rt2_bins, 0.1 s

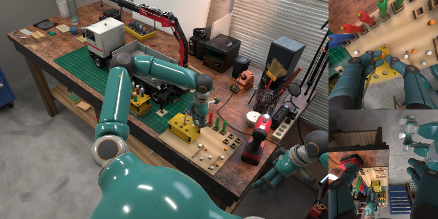R 360 -191 989, 4 33 -94, -99 12 0, 110, tips 0 -64 146, 12 63 147, -12 63 147. L 511 143 902, 9 2 -100, -63 -78 -7, 3, tips 0 12 146, 12 -11 147, -12 -6 146. Base. Camera -227 -184 1735, 60 41 -69, 57 -82 0

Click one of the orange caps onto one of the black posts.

0 128 128 128 128 128 128 33 128 128 128 128 128 128 128 128 128 128 128 127 128 128 128 255 128 128 128 128 128 128 128 128 128 128 128 128
